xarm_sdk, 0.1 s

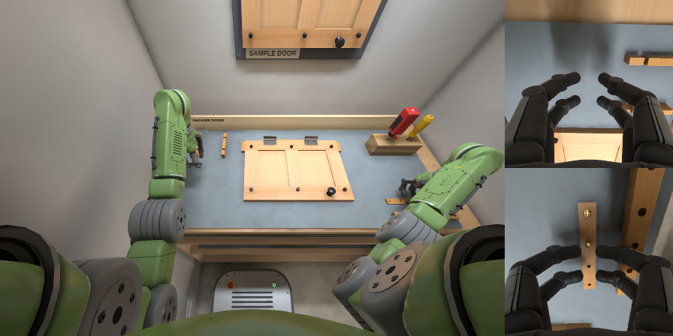R 396 -589 34, 0 0 -100, -100 0 0, 16, tips 19 -16 131, 18 16 130, -18 16 130, -18 -16 131. L 535 218 103, 0 0 -100, 100 0 0, 22, tips 19 19 146, 18 -19 147, -18 -20 147, -18 20 146. Base. Head 0 56. Camera 104 -1 684, 56 0 -83, 0 -100 0
right.set_servo_cartesian([395.6, -588.9, 34.4, 179.9, 0.1, -90.0])
right.set_gripper_position(105)
right.move_thumb(18.9, -16.0, 131.1)
right.move_index(18.4, 15.6, 130.3)
right.move_middle(-18.4, 16.2, 130.4)
right.move_ring(-18.4, -15.7, 130.5)
left.set_servo_cartesian([534.5, 218.0, 102.8, 179.9, 0.0, 89.8])
left.set_gripper_position(151)
left.move_thumb(18.5, 19.4, 146.5)
left.move_index(18.4, -19.1, 146.8)
left.move_middle(-18.4, -19.6, 146.7)
left.move_ring(-18.4, 19.9, 146.5)
base.move(0.0, 0.0, 0.0)
head.move(-0.1, 56.0)

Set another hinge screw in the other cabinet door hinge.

right.set_servo_cartesian([397.2, -589.4, 25.5, 180.3, 0.4, -90.4])
right.move_thumb(18.9, -15.9, 131.1)
right.move_index(18.4, 15.5, 130.3)
right.move_middle(-18.4, 16.3, 130.4)
right.move_ring(-18.4, -15.8, 130.4)
left.set_servo_cartesian([534.6, 217.7, 102.8, 180.0, 0.0, 89.8])
left.set_gripper_position(152)
left.move_thumb(18.5, 19.3, 146.7)
left.move_index(18.4, -19.4, 147.3)
left.move_middle(-18.4, -19.9, 146.8)
left.move_ring(-18.4, 20.0, 146.4)
